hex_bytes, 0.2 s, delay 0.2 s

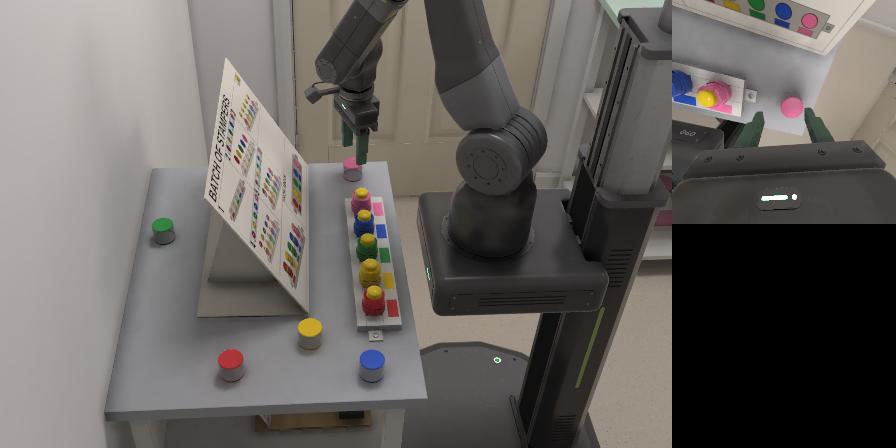R 40 934 1298, -1 100 -1, -39 1 92, 58. Base. Camera 1013, 0 66 75, 100 0 0

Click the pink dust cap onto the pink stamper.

80080B8087FF7FF7F378E800800800
